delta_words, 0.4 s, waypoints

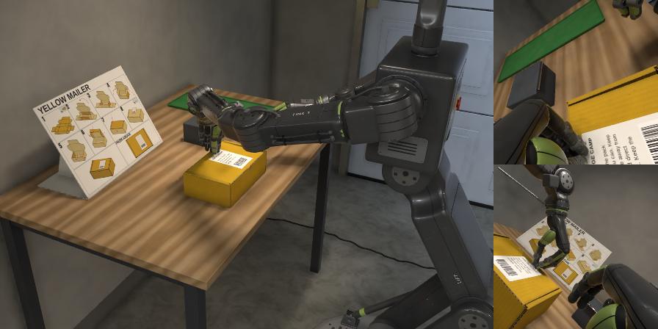R 118 720 1555, -57 82 1, -82 -57 2, 40, tips 15 19 124, 23 74 125, 6 75 125, -10 40 66, -21 39 60. L -88 760 1486, 0 100 -8, -15 -8 -98, 0, tips 14 -40 124, 21 -49 125, 4 -49 125, -13 -51 122, -27 -53 109. Base. Camera 1655, 1 48 88, 100 -1 0

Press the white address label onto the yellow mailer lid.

R left 1 tipaway 0 open 1t500500500i500500500m500500500r500500500l500500498 L left 1 up 12 near 3 tipaway 0t500504499i501492501m500493501r500494500l499494500 B500500500
